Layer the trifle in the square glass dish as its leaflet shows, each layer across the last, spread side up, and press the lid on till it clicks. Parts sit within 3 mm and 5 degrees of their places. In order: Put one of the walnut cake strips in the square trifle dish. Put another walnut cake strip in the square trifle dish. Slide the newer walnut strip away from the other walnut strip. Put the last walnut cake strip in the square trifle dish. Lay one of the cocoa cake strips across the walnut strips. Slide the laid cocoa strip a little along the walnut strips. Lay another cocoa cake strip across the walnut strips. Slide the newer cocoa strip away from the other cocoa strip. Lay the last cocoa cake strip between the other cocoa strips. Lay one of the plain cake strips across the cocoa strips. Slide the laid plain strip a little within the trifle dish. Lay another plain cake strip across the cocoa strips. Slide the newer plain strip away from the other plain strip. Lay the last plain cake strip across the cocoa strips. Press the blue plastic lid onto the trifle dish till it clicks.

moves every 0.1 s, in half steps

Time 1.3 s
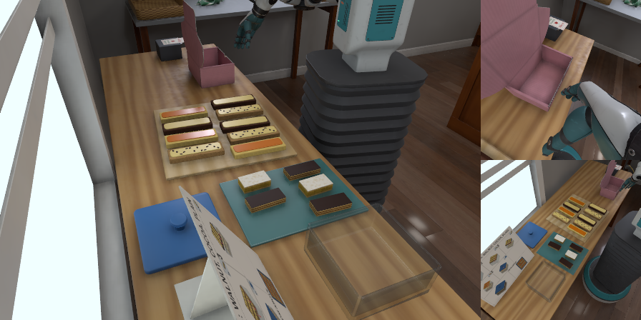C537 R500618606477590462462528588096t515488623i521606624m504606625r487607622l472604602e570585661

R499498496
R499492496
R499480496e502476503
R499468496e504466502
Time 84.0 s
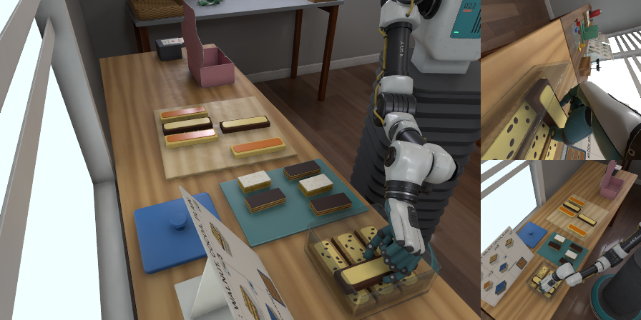C537 R568648358446582480534500406028t515516624i515576625m506543568r490541560l478540555e606617464

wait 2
Ri501497500
Rt500501500i500499500
R501496502t500499500i500501500
Rt500496500i500503500
Rt500495500i500505500
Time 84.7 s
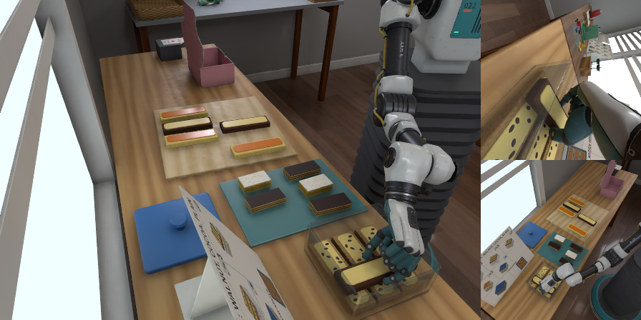C537 R568648358446582480534500406032t514514624i515578625m506543568r490541560l478540555e606617464

Rt501494500i500506500m500500503r500500502l500500502
Rt501496500m500500504l501499503
Rm500500505r500500503
Rl501499502
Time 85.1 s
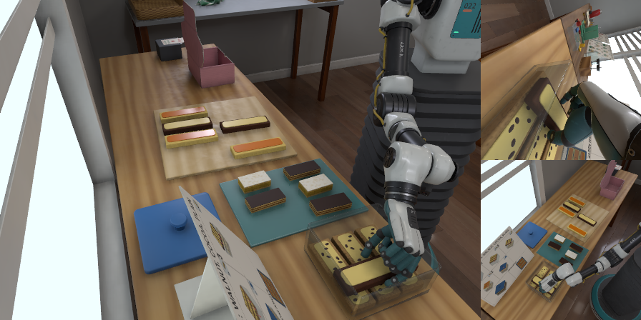C537 R567648358446582480534500406039t515509624i515583625m506543573r490541564l479539558e606617464

Rr500500502
Rm500500501r500500502l500500501
R502496503494500499500l500500501
R501494504488500497500t500501500r500499501
R499492508478500494500
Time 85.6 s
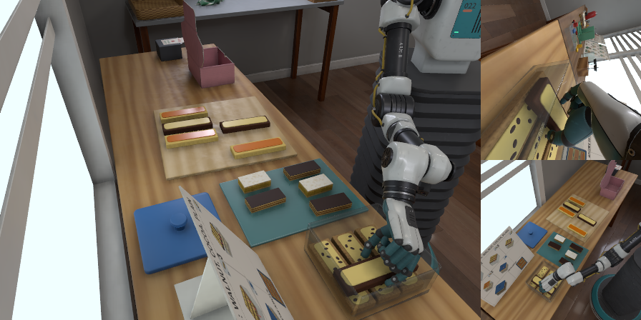C537 R567647358447581476534494406039t515509624i515583625m506543574r490540566l479539559e605618466

R499488508470500490500
R500490510469500488500
R497488510469500488500
R499490508474500492500
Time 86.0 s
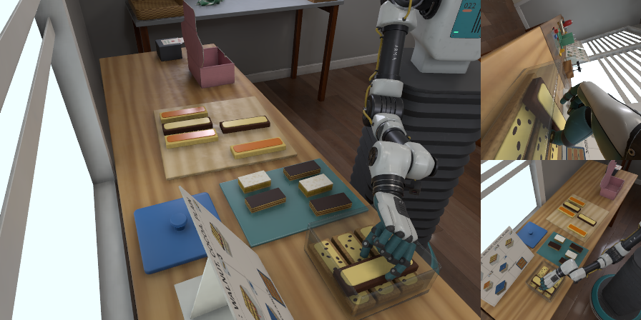C537 R567646359453578459533472410039t515510624i515584625m506543574r490540566l479539559e603623474

R500494507482500493500
R502494503490500497500
hold
hold
hold
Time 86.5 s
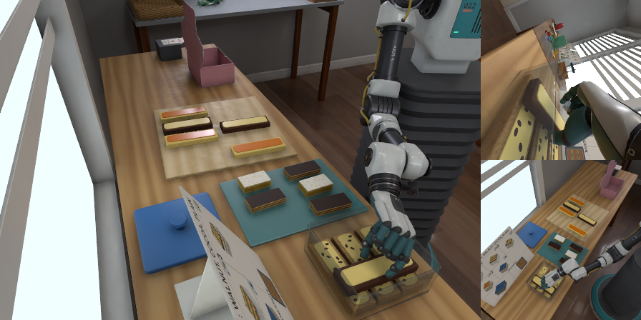C537 R567645359455576454532466412039t515510624i515584625m506543574r490540566l479539559e602625477

R503498498t500506500i500494500
R504498495t500512500i500488500
R507496492t500511500i500488500
R507496492t500499500i501500500
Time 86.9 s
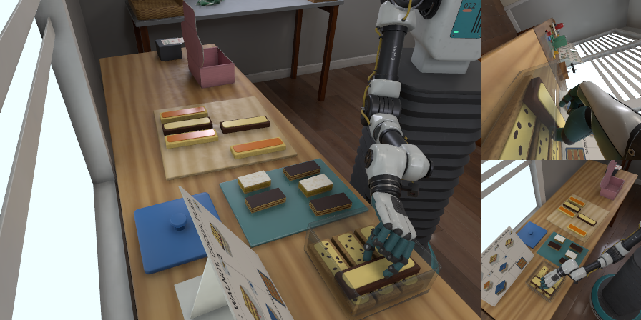C537 R567645358455576454532466412025t515519624i515573625m506543574r490540566l479539559e602625476

R507496492t500503499i501497499m500500498r500501498l500500498
R505498494t500504499i500496499m500500497r500500497
R505498494m500500497r500500497l501500497
R505498494t500503500m500500497r500500497
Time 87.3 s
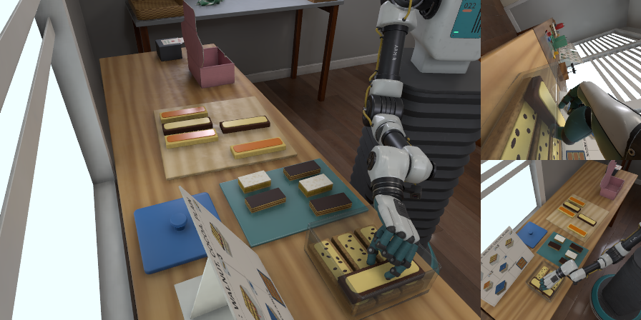C537 R568646356455576454532466412020t515521624i515570624m507543571r490540563l478539557e603624475

R505496496t500503500i500498500m500500497r500501498l501501498
Rr500501498
R503494500i500498500l500501499
Rt500503500i500498500
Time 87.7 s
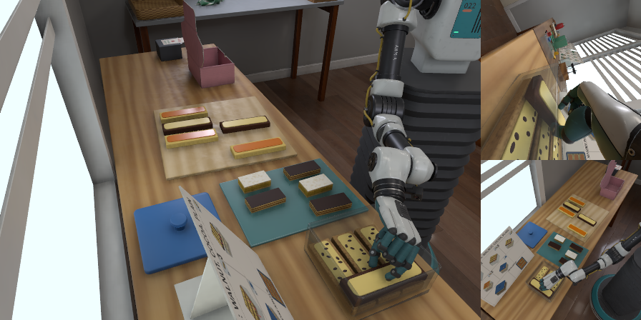C537 R568646355455576454532466412018t515523624i515568624m507543568r490541561l479540555e603623474

hold
Rt500503500i500498500
Rt500499501i500503501m500500506r500499505l500499504
hold
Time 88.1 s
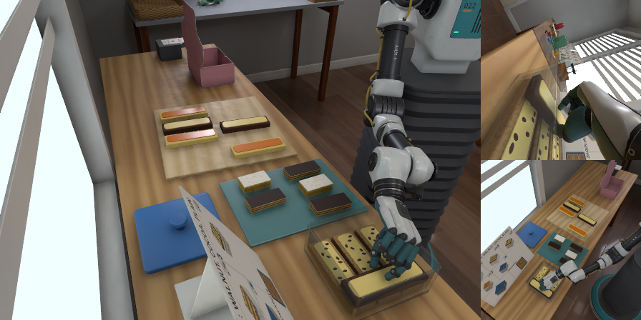C537 R568646355455576454532466412015t515525624i515567625m507543569r490541562l479540556e603623474

Rl500499504
Rr500500502
R503496500
R503496498
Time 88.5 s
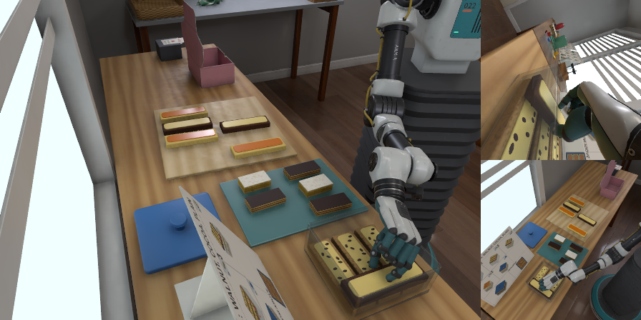C537 R568646355455576454532466412018t515524625i515570626m507543574r490540566l478539560e603623474

hold
hold
hold
R500480510503500500500t500490499i500510500
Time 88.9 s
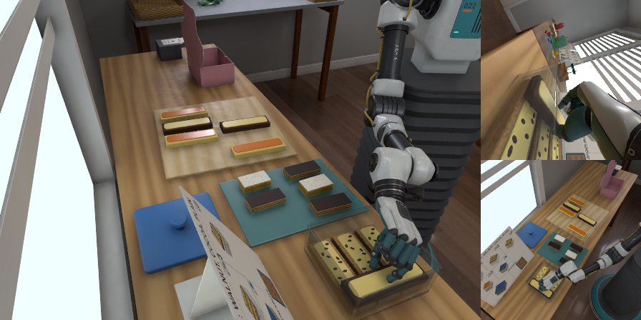C537 R568645355455576454532466412019t515523625i515570626m507543574r490540566l478539560e604623473

R497460517507500502500t500479499i500518500
R496436518518500507500t500483500
R493426518527500510500t500491500
R473428525531492512500t500499500
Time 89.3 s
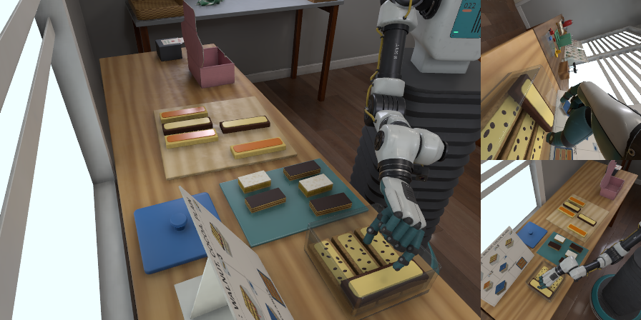C537 R567633359451580464534480408045t515505625i515587626m507543574r490540566l478539560e603621471

R450442537528482511500
R423464547520474507500
R410482554514468505500
R403492557510466503500
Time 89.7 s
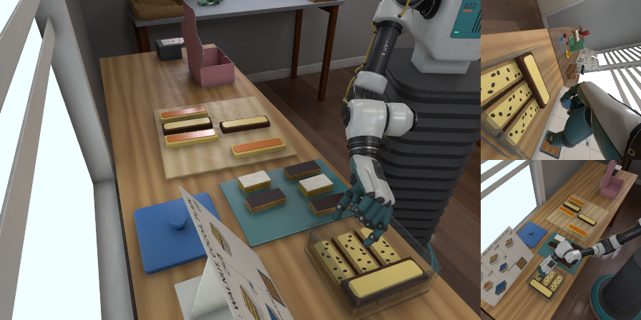C537 R551628368453581466552494415045t515506624i515588626m507543574r490540566l478539560e586617472

R403494557507464502500
R406494554505466504500
R412496552505468504500
R429496542504474502500
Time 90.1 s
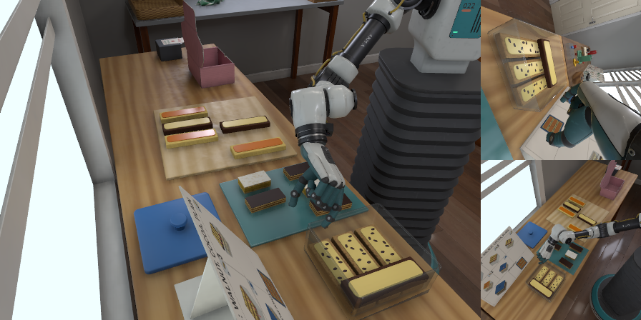C537 R531628378459582459570499429045t515506624i515588626m507543574r490540566l478539560e563609484

R450496530503482500500
R475496516503490500500
hold
hold
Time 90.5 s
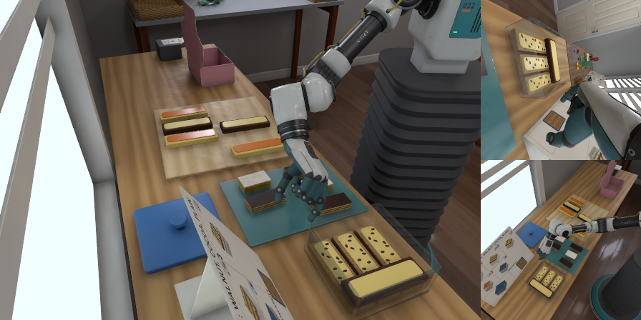C537 R527628381462582457575500434045t515506624i515588626m507543574r490540566l478539560e556604486

hold
hold
hold
B498497493
B494492481
